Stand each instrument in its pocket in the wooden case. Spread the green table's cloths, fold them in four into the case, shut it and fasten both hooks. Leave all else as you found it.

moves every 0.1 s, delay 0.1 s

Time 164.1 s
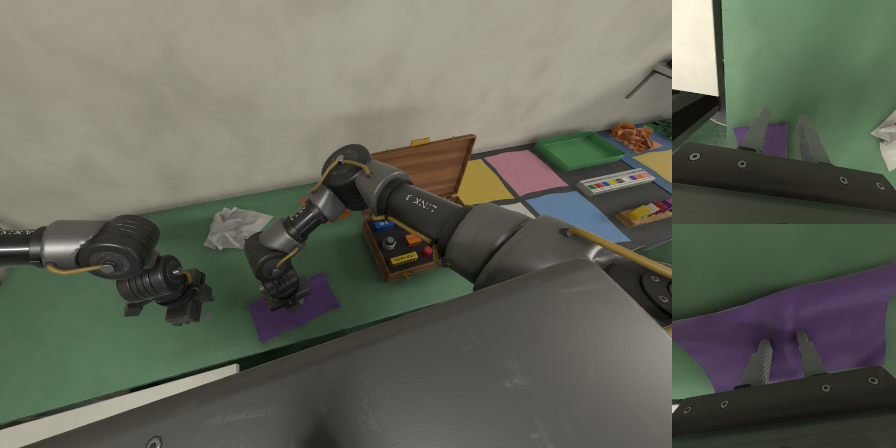C556 R464673298500600500591500541034e505574331 L413648289500600500481500598036e359552281

hold
R500503500500500500497
hold
R500503500500500500497
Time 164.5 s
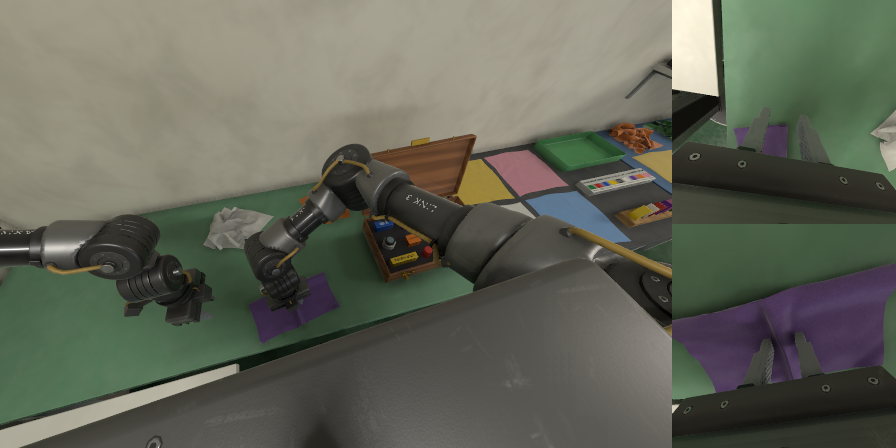C556 R464673298500600500591500541029e505574331 L413648289500600500481500598036e359552281

hold
R501503500500500500497
hold
R501503500500500500497
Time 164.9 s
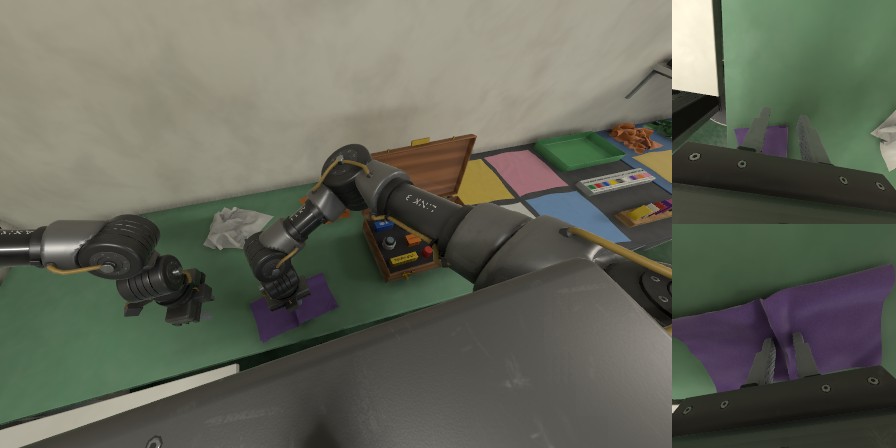C556 R464673298500600500591500541024e505574331 L413648289500600500481500598036e359552281

hold
R501502500500500500497
hold
R500503500500500500497
